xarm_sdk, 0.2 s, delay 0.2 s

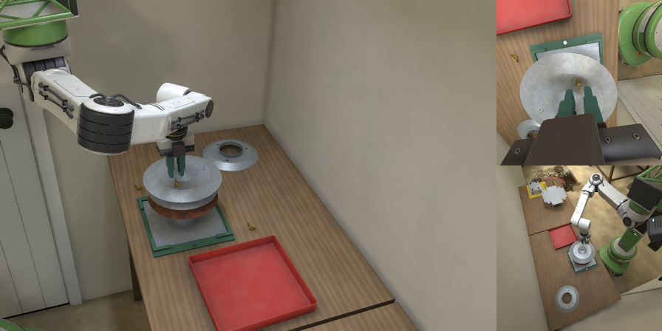R 577 -189 226, 0 1 -100, -96 29 0, 18. Base. Camera 4 -1142 1044, 54 61 -58, 78 -63 6
arm.set_servo_cartesian([577.1, -189.0, 225.8, 179.9, 0.3, -106.9])
arm.set_gripper_position(163)
base.move(0.0, 0.0, 0.0)

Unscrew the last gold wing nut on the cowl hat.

arm.set_servo_cartesian([577.3, -193.1, 198.8, 180.0, 0.2, -108.4])
